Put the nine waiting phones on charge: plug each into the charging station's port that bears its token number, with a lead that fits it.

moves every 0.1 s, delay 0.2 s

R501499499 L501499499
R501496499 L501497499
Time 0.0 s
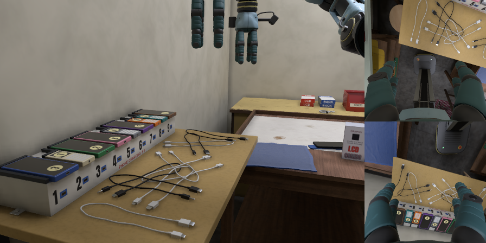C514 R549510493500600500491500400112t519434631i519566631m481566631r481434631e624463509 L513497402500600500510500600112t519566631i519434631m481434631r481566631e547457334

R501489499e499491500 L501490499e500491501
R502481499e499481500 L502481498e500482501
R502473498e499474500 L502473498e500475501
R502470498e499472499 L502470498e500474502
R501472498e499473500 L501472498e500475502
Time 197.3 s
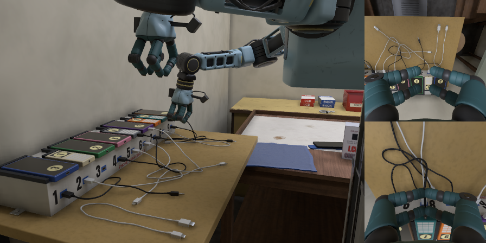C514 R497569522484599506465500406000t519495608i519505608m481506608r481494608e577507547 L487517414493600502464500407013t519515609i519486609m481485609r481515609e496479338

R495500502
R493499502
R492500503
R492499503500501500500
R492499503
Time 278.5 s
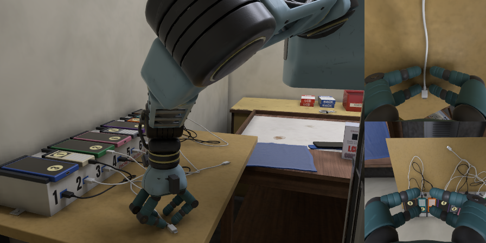C514 R522517507493600503464500407013t519485609i519515609m481515609r481485609e581485553 L492588391498600502586500551013t519514609i519486609m481486609r481514609e508494326

Lt500495500i500505500m500505500r500495500
Lt500495500i500505500m500505500r500495500
Lt500495499i500505500m500505500r500495500
Lt500498499i500503499m500502499r500498499
Lt500497498i500505497m500505497r500495497
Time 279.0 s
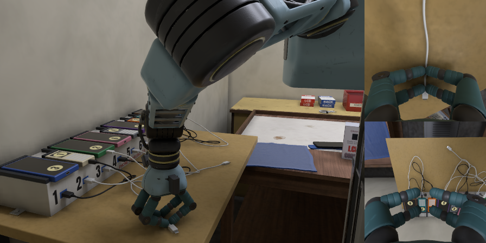C514 R522517507493600503464500407013t519485609i519515609m481515609r481485609e581485553 L492588391498600502586500551000t519506610i519493609m481493609r481507609e508494326

L501501499t500497497
hold
hold
Lt500497498
hold
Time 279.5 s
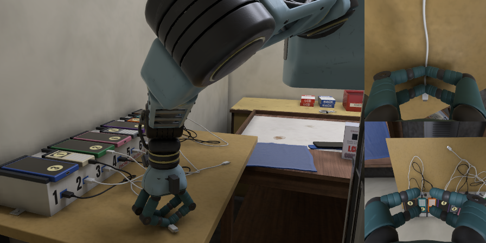C514 R522517507493600503464500407013t519485609i519515609m481515609r481485609e581485553 L492588391498600502586500551000t519506609i519494609m481494609r481506609e508494326

L501498499
L501495499
L501488500
L501482500i500505496m500504497r500496497
L501480500t500496498m500505497r500495497
L500482500t500496497i500506495m500505496r500495496
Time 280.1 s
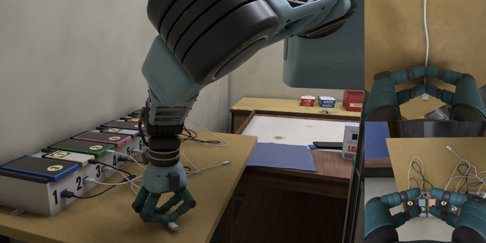C514 R522517507493600503464500407013t519485609i519515609m481515609r481485609e581485553 L492586391498600502586500551000t519506609i519494609m481494609r481506609e509494325

L501489500t500495497m500506496r500494496
L501495500t500495496i500507495m500506495r500493495
Li500508494m500507494
Lt500495496m500508494r500492494
Lt500494496i500509494
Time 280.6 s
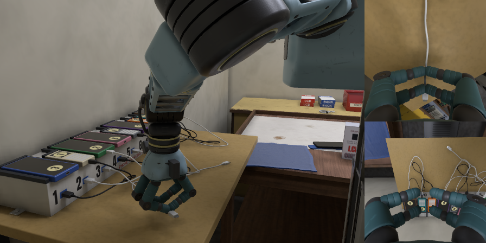C514 R522517507493600503464500407013t519485609i519515609m481515609r481485609e581485553 L492580391498600502586500551000t519505609i519494609m481494609r481506609e510492323

L500499500500501500500i500509493m500509493r500491493
L498498499500506500500t500494495i500510492
L495496498500513500500t500493495m500510492r500490492
L490493497500525500500i500511491
L485490496500535500500t500493494m500511491r500489491
L482487496501544500500t500492494i500512490m500511490r500488490
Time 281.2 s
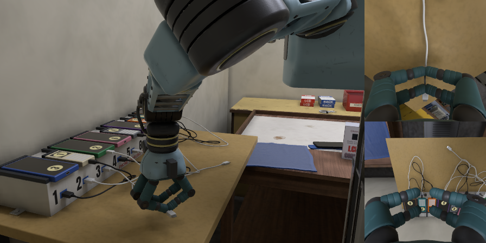C514 R522517507493600503464500407013t519485609i519515609m481515609r481485609e581485553 L491580391498600503589500545000t519505609i519494609m481495609r481506609e510491323

L480486497501548500500m500512490
L478484500501550500500t500492493i500513489m500512489r500487489
L478484503500550500500m500513489
L477484505501550500500t500491493i500514488m500513488r500486488e488494509
L477484506501550500500t500491493m500514488
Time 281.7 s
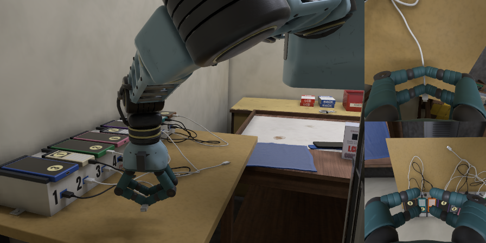C514 R522517507493600503464500407013t519485609i519515609m481515609r481485609e581485553 L483575390501600504599500485000t519505608i519495608m481495609r481506609e510490323

L476485507502550499500t500491492i500515487m500514487r500486487
L477486507502550498500t500490492m500515486r500485486
L477489508503550497500i500515486
L478491510503550496500t500490491i500516485m500516485r500484485
L477492511503550495500t500489491
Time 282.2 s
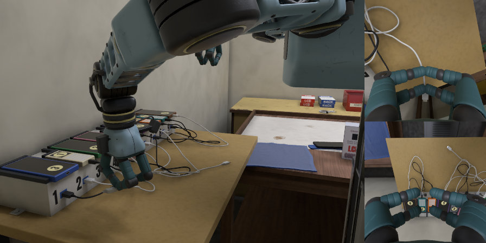C514 R522517507493600503464500407013t519485609i519515609m481515609r481485609e581485553 L473568393505600504562500422000t519504608i519495608m481495609r481505609e505488327

L477492511503549494500m500517484r500483484
L476494511502546494500t500489490i500517484m500517483r500483483e478500529
L476497510501541495500i500517483e477500533
L477502509500531496500t500488490i500518483m500518482r500482482
L479506508500520498500t500488489i500518482m500518481r500482481
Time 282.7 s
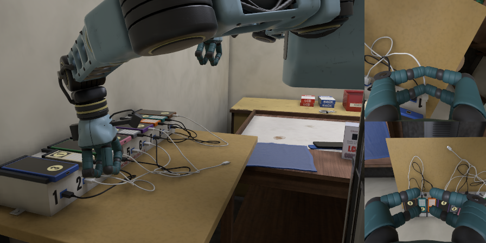C514 R522517507493600503464500407013t519485609i519515609m481515609r481485609e581485553 L462565397516599501494502400000t519504608i519495608m481495609r481505609e497489337

L485507506m500519481r500481481
L490505504
hold
hold
L500500500i500519481r500481480
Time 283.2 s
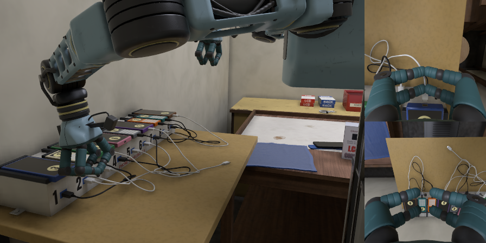C514 R522517507493600503464500407013t519485609i519515609m481515609r481485609e581485553 L454567401520598496465503407000t519504608i519495608m481495609r481506609e491490348

hold
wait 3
L500499500501501500500
L499499500502501499500
L497499501
L496499501501501499500
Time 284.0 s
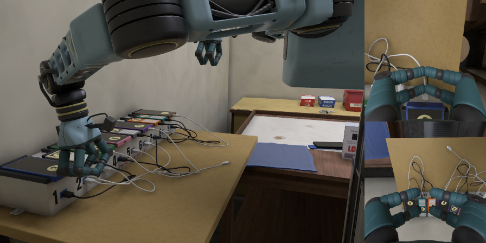C514 R522517507493600503464500407013t519485609i519515609m481515609r481485609e581485553 L453567401519598496465503407000t519504608i519495608m481495609r481506609e491490348

L496499501
L497499501
hold
L499500501
hold
